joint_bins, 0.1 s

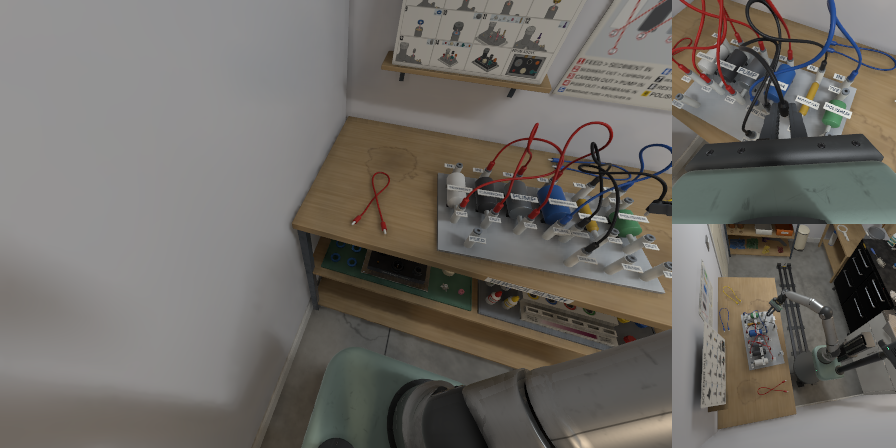R joints 56 36 8 78 47 69 -103, 556 -362 999, 61 43 -66, 57 -82 0, 13. Torso joints 419. Base. Camera 2 173 1422, 56 19 -80, 32 -95 0

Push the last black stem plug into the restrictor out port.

129 147 133 103 127 148 123 0 128 128 128 128
